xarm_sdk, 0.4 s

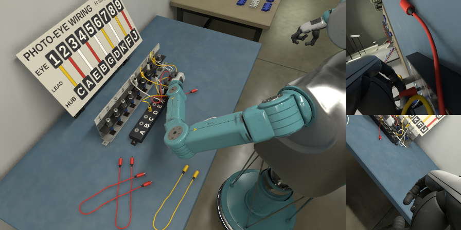R 387 -321 192, 0 0 -100, 70 72 0, 14, tips 17 26 106, 17 67 108, 6 44 74. L 631 259 60, 89 20 -41, -25 97 -6, 2, tips 18 -35 106, 19 -57 108, 6 -46 62. Base. Camera -137 666 909, 52 -29 -80, -49 -87 0
right.set_servo_cartesian([387.0, -320.6, 192.4, 180.0, -0.1, 135.7])
right.set_gripper_position(125)
right.move_thumb(16.9, 26.4, 106.5)
right.move_index(17.3, 67.4, 107.9)
right.move_middle(6.3, 43.5, 73.9)
left.set_servo_cartesian([631.5, 259.3, 60.3, -171.2, 65.7, -157.7])
left.set_gripper_position(17)
left.move_thumb(17.7, -34.5, 105.8)
left.move_index(19.3, -57.3, 108.0)
left.move_middle(6.2, -45.6, 62.0)
base.move(0.0, 0.0, 0.0)

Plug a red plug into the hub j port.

right.set_servo_cartesian([387.2, -320.6, 192.3, 180.0, -0.1, 135.7])
right.set_gripper_position(124)
right.move_thumb(16.7, 26.2, 106.4)
right.move_index(16.9, 66.8, 107.8)
right.move_middle(6.3, 43.5, 73.2)
left.set_servo_cartesian([631.8, 259.4, 56.2, -171.3, 65.6, -157.8])
left.set_gripper_position(0)
left.move_thumb(19.0, -50.6, 97.8)
left.move_index(21.4, -42.2, 98.8)
left.move_middle(6.1, -45.6, 62.1)
base.move(-0.1, 0.0, 0.0)
